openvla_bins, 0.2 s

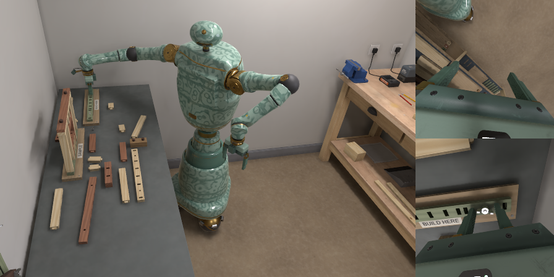R -759 -308 2222, -7 80 60, -34 -58 74, 42. L 130 112 1695, -7 80 59, 75 43 -49, 110. Base. Camera 2021, 7 -80 -60

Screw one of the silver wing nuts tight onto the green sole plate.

128 128 128 133 77 90 5 128 128 128 128 128 128 255 128 128 128
